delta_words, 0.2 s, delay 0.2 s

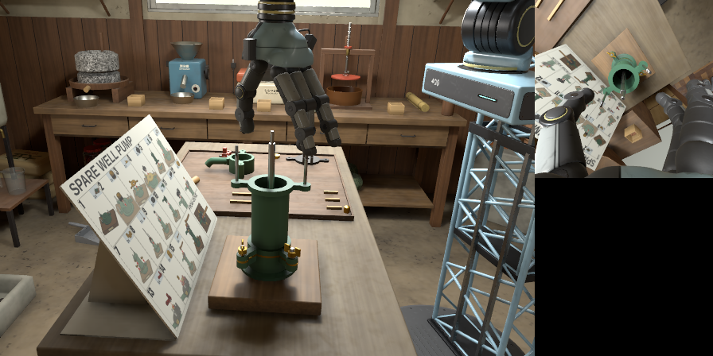R 14 206 740, 0 100 2, 71 1 -70, 109, tips 0 -64 178, 30 108 170, 0 68 180, -30 106 171. Base. Camera 1392, 1 37 93, 100 -2 0

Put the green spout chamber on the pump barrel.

R right 0 open 44t500473498i500483508m500523498r500485508 B500500500
